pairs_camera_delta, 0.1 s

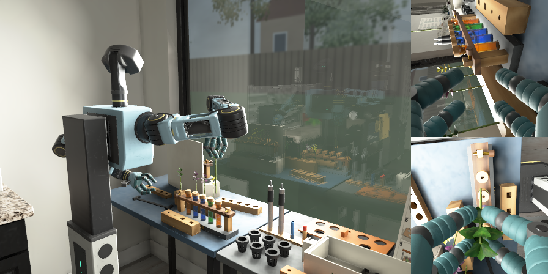R 45 76 1410, 1 98 19, -76 13 -63, 3, tips 19 -10 130, 19 10 131, -19 12 131, -19 -11 131. L -276 255 1669, 87 31 -40, -16 92 36, 30, tips 19 23 131, 19 -23 131, -19 -23 131, -19 23 131. Base. Camera 673, -2 -98 -18

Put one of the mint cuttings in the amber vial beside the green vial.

R: position x=+9 y=+14 z=-16 rotation rx=-0.8 ry=-4.8 rz=-1.0 grip=-3 thumb thumb_x=+0 thumb_y=+6 thumb_z=-2 index index_x=+1 index_y=-10 index_z=-4 middle middle_x=+1 middle_y=-12 middle_z=-5 ring ring_x=+1 ring_y=+13 ring_z=-6 | L: position x=+0 y=+0 z=+0 grip=+1 thumb thumb_x=+0 thumb_y=+0 thumb_z=-1 index index_x=+0 index_y=+0 index_z=+0 middle middle_x=+0 middle_y=-1 middle_z=+0 ring ring_x=+0 ring_y=+0 ring_z=+0 | base forward=+0 left=+0 turn_left=+0.0
